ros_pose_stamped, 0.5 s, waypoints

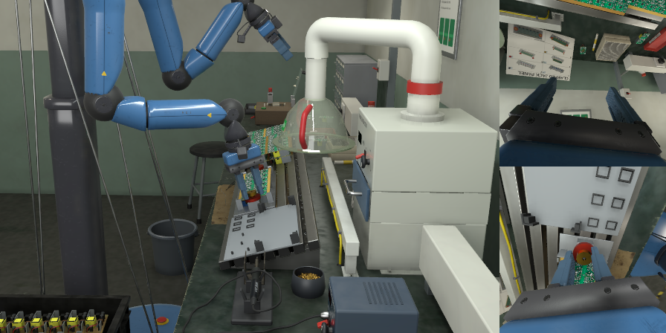R 405 -146 97, 26 -1 -97, -91 -32 -25, 33. L 502 323 428, 64 16 -75, -6 98 16, 94. Base. Camera 452 -1659 608, -3 96 -28, 100 4 0
right_pose: {position: {x: 0.4048, y: -0.1455, z: 0.0968}, orientation: {x: -0.806, y: 0.577, z: -0.109, w: 0.074}}
right_gripper: {position: 0.0330}
left_pose: {position: {x: 0.5017, y: 0.3231, z: 0.4282}, orientation: {x: 0.000, y: 0.936, z: 0.087, w: 0.342}}
left_gripper: {position: 0.0940}
base: {forward: 0.0000, left: 0.0000, turn_left: 0.000}

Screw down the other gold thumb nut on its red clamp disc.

right_pose: {position: {x: 0.4042, y: -0.1463, z: 0.0971}, orientation: {x: -0.986, y: 0.098, z: -0.133, w: 0.011}}
base: {forward: 0.0001, left: 0.0001, turn_left: 0.000}
